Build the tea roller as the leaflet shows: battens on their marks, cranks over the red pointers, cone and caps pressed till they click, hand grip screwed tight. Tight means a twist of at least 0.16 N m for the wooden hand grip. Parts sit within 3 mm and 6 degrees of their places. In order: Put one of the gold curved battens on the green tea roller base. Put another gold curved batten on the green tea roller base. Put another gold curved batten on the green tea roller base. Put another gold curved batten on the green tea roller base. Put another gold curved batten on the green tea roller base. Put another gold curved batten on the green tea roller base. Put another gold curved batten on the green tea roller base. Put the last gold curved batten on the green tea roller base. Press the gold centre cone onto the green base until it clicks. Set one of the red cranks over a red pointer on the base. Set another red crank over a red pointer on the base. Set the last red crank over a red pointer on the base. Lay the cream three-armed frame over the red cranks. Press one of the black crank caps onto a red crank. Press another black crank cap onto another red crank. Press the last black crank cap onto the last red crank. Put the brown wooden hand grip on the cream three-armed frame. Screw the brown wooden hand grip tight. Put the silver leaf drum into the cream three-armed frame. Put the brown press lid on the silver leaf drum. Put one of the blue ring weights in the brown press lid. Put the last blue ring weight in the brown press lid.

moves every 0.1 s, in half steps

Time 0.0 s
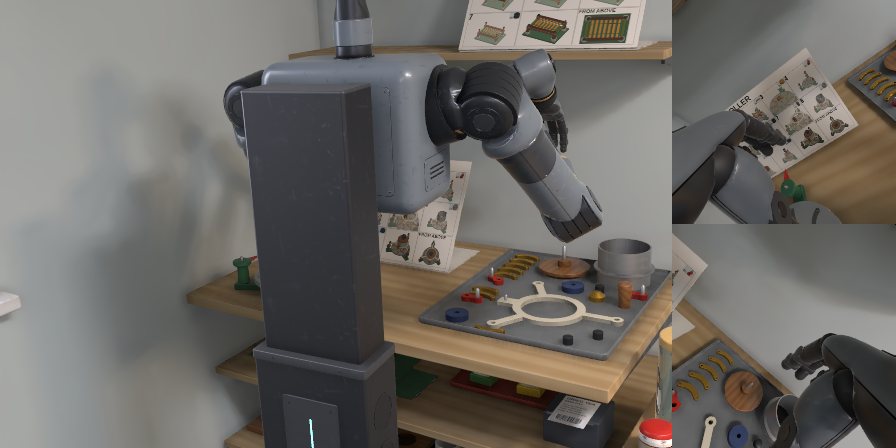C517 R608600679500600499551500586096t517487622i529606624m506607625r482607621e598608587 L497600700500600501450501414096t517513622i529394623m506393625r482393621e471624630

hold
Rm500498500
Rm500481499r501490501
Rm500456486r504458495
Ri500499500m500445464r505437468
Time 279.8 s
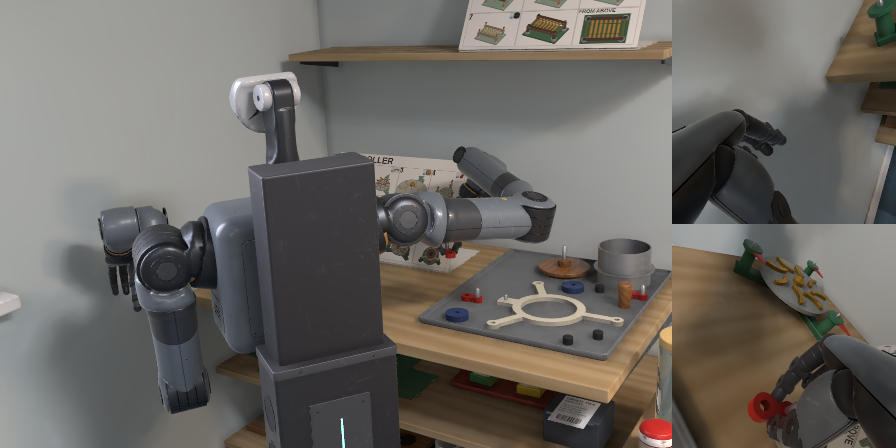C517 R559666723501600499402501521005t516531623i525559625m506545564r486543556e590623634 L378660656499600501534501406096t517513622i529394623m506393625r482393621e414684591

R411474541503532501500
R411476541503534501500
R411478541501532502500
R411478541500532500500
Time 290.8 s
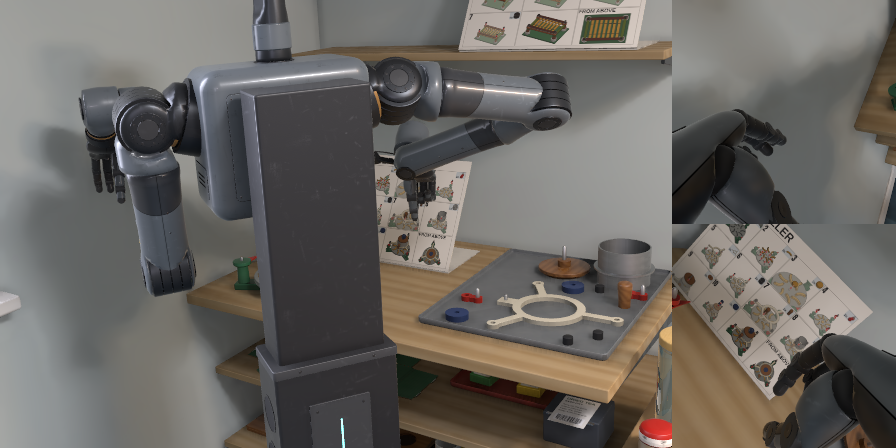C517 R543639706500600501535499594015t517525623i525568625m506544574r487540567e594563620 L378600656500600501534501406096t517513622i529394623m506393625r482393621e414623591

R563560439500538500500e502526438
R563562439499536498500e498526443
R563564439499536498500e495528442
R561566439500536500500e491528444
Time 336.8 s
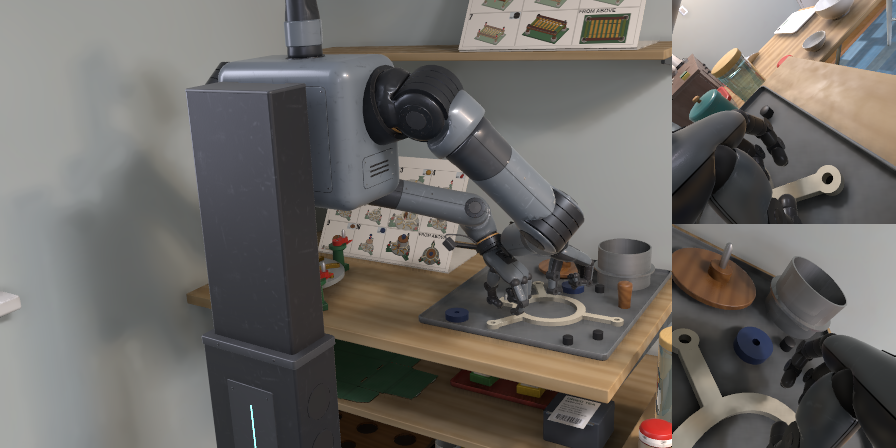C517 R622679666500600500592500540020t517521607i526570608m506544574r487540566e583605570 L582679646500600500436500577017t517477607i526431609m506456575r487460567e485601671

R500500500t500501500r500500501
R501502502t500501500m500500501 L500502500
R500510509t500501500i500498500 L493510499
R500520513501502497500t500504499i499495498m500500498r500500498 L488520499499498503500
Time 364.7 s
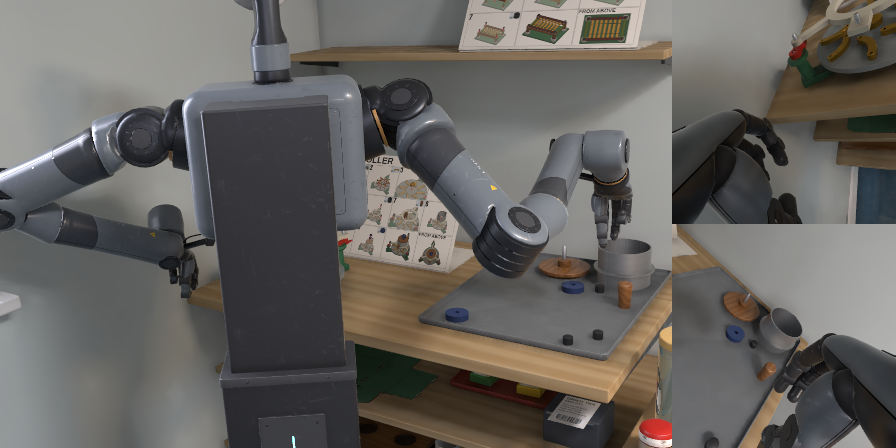C517 R626633619500600500550500587035t517521623i526572625m506572625r487540567e558602531 L406666667500600500509500400016t518476607i526431609m506456575r487460567e346586585

R500546500e498544501 L500548500e502546499
R500542500e498542501 L500542500e500542500
R500538500e500540500 L500538500e500538500
R500540500e500538500 L500538500e500538500
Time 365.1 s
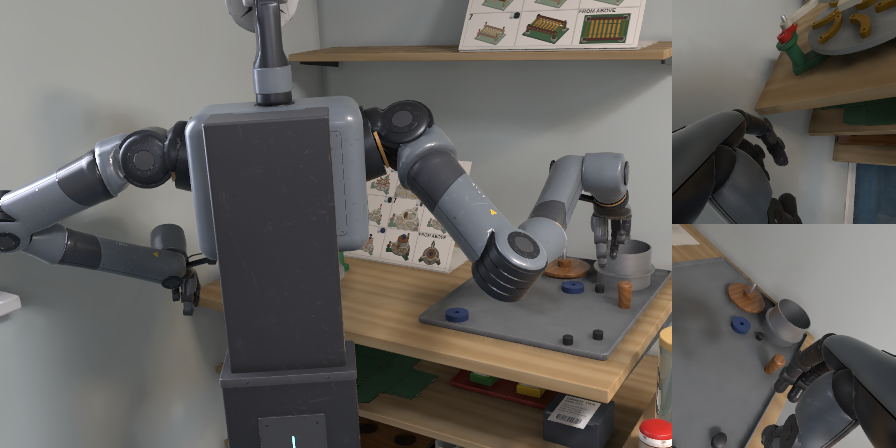C517 R626643619500600500550500587035t517521623i526572625m506572625r487540567e558611531 L406676667500600500509500400016t518476607i526431609m506456575r487460567e346596585

R500538500e500536500 L500536500e500538500
R500536500e502536499 L499536498e500536500
R500538500e500540500 L499540498e500538500
R498538501e500540500 L500538500e500540500
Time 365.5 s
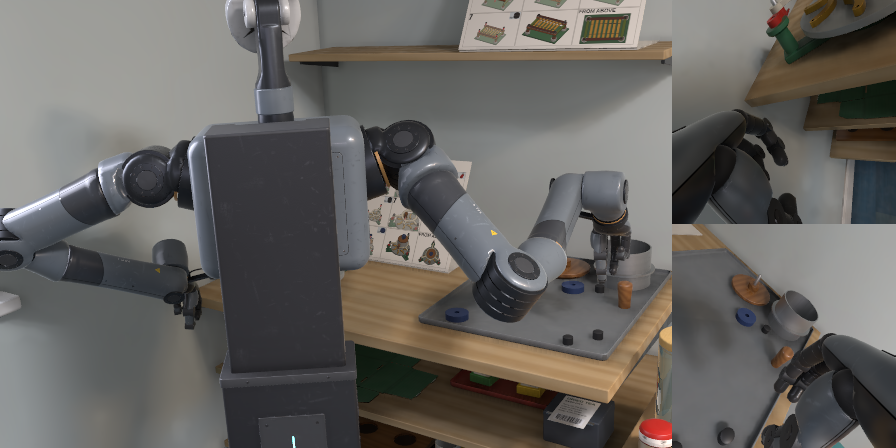C517 R626651619500600500550500587035t517521623i526572625m506572625r487540567e558620531 L406685667500600500509500400016t518476607i526431609m506456575r487460567e346604585

R498538501e500540500 L500538500e500540500
R500538500e500540500 L500540500e500540500
R502538499e500540500 L500540500e500540500
R500540500e500540500 L500540500e500540500
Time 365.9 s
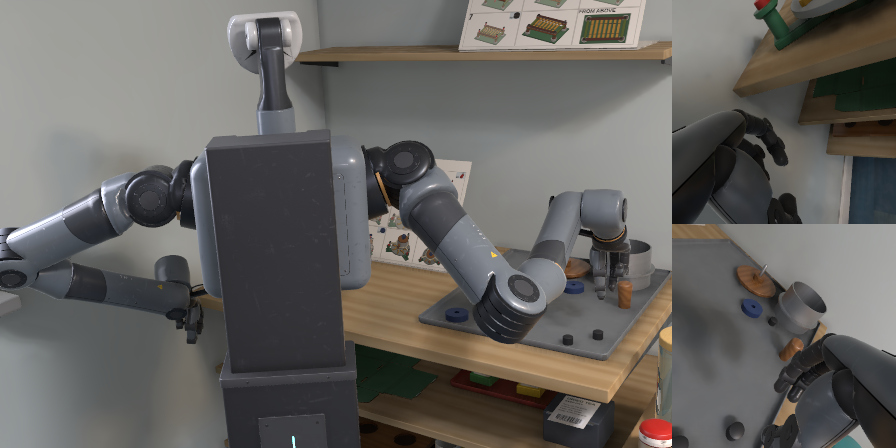C517 R626660619500600500550500587035t517521623i526572625m506572625r487540567e558628531 L406694667500600500509500400016t518476607i526431609m506456575r487460567e346613585

R500540500e500540500 L500538500e500540500
R500540500e500540500 L500538500e500540500
R500538500e500540500 L500538500e499538503
R500536500e502538499 L500536500e499536503
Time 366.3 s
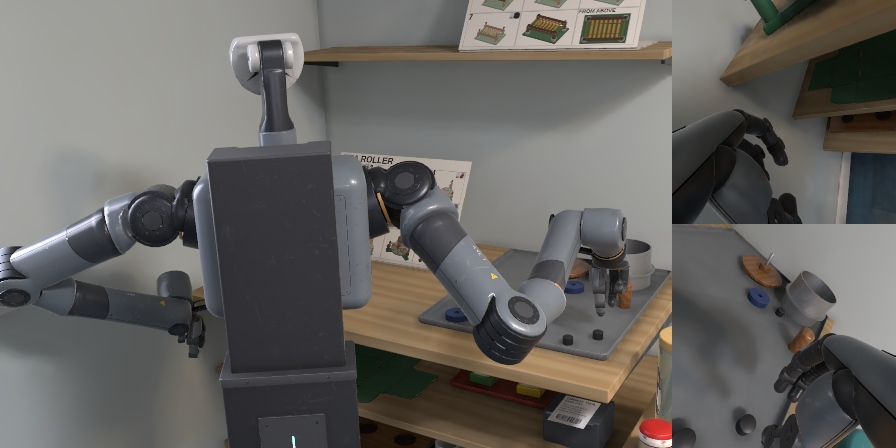C517 R626669619500600500550500587035t517521623i526572625m506572625r487540567e558637531 L406702667500600500509500400016t518476607i526431609m506456575r487460567e346622585

R500528500e504536498 L500528500e496532502
R500518500e502526499 L500518500e498522501
R500508500 L500508500
hold
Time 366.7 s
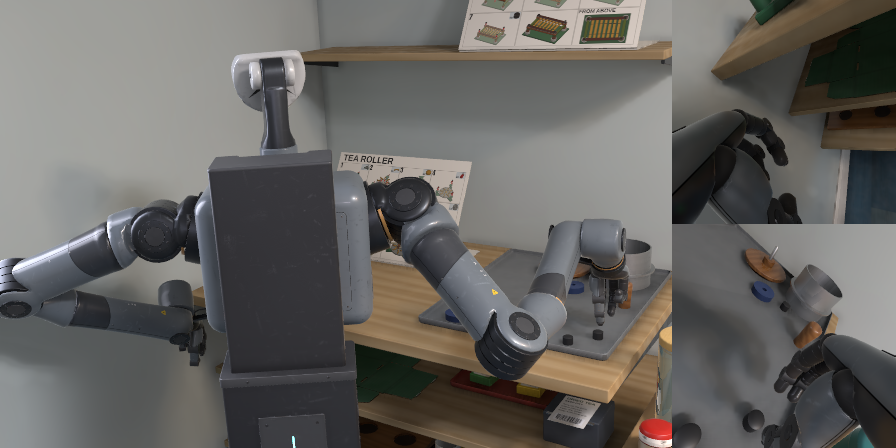C517 R626673619500600500550500587035t517521623i526572625m506572625r487540567e558643531 L406706667500600500509500400016t518476607i526431609m506456575r487460567e346626585

L500502500
hold
hold
R493508499
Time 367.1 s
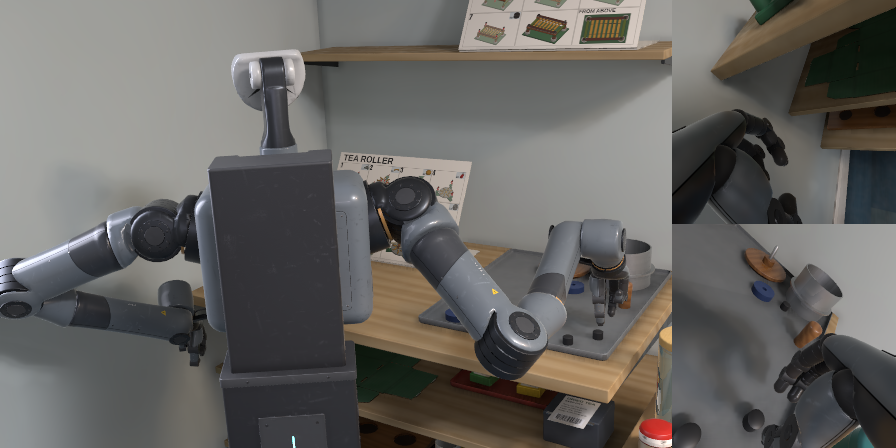C517 R626673619501600500550500587035t517521623i526572625m506572625r487540567e558643531 L406706667500600500509500400016t518476607i526431609m506456575r487460567e346626585

R486518498501502502500
R484526499
R488528499500502500500
R494528501
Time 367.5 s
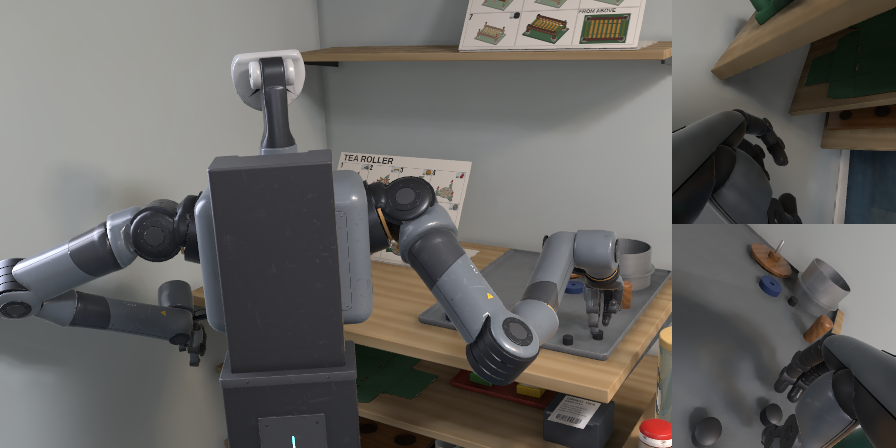C517 R623679619500600500551500586035t517521623i526572625m506572625r487540567e555644530 L406707667500600500509500400016t518476607i526431609m506456575r487460567e346626585

R498526501
R500520500
R502516499
hold
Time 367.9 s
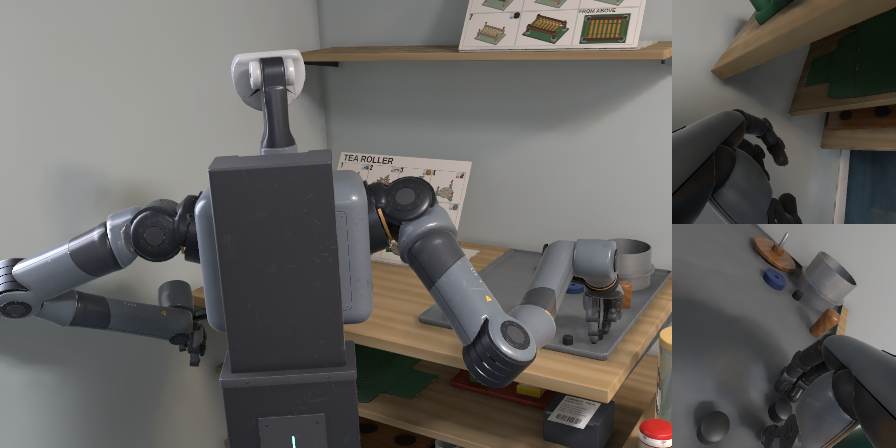C517 R623683619500600500551500586035t517521623i526572625m506572625r487540567e554646531 L406707667500600500509500400016t518476607i526431609m506456575r487460567e346626585

hold
Ri500501500
hold
hold
R500504500
R500506500
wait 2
R501500502
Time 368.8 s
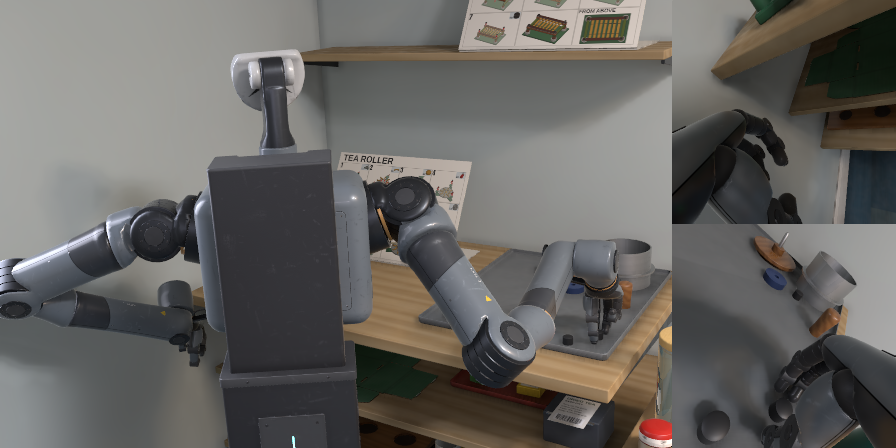C517 R623683619500600500551500586035t517521623i526572625m506572625r487540567e554646531 L406707667500600500509500400016t518476607i526431609m506456575r487460567e346626585

R503496501t500502500i500497500m500497500
Rt500504500i499494500m500495500
R500496500t500504500m500495500
Rt500504500i499494500m500495500
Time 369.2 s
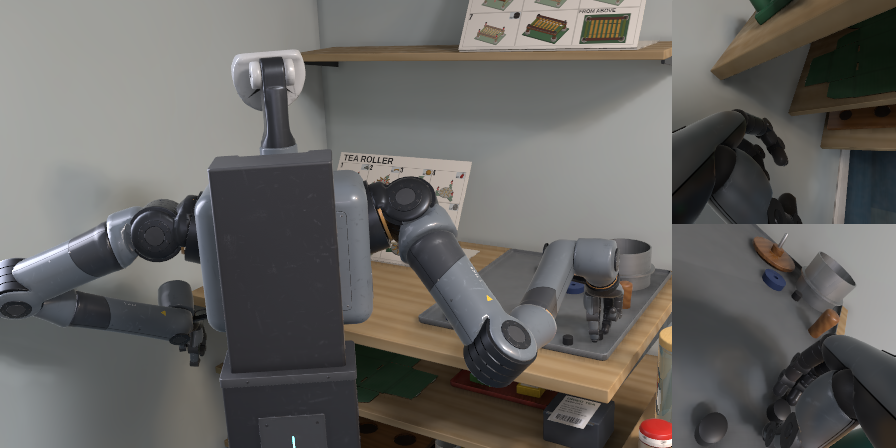C517 R623682619500600500551500586026t517525623i525567625m506568625r487540567e554646531 L406707667500600500509500400016t518476607i526431609m506456575r487460567e346626585

Rt500504500i499494500m500495500
Ri499494500m500495500
Rt500504500i499494500m500495500
Rt500504500i499494500m500495500
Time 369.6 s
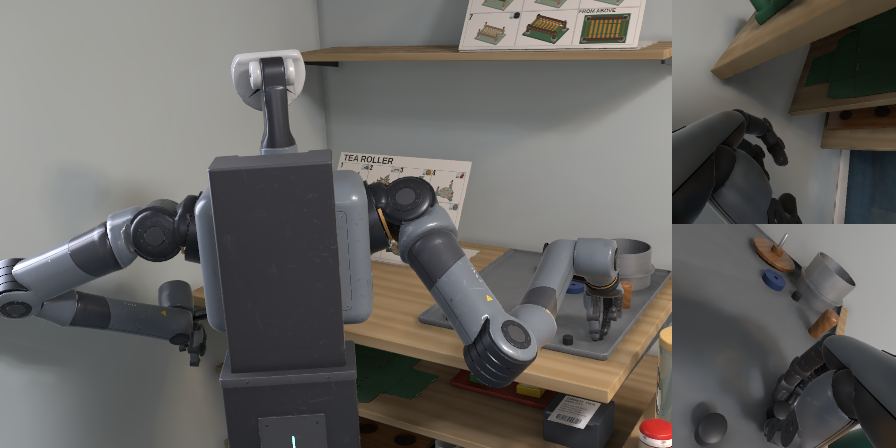C517 R623682619500600500551500586016t517528624i525560625m506562625r487540567e554646531 L406707667500600500509500400016t518476607i526431609m506456575r487460567e346626585

Rt500501500m500495500
Rt500499500i500499499m500497500
Rt501508498i500494498m500497498r500500499
Rt502518495i499492497m500495497r500500497
